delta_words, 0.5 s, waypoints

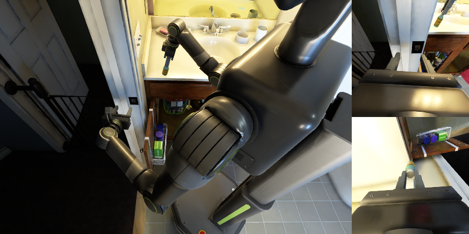R -21 650 830, -20 98 8, -17 4 -98, 21. L -220 705 550, 8 33 94, 99 4 -10, 55. Camera 1664, 3 81 59, 100 -4 0

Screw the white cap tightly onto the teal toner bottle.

R left 10 down 64 near 117 tipnear 14 ccw 35 tipleft 8 close 6 L right 60 down 20 near 7 tipnear 9 cw 15 tipright 4
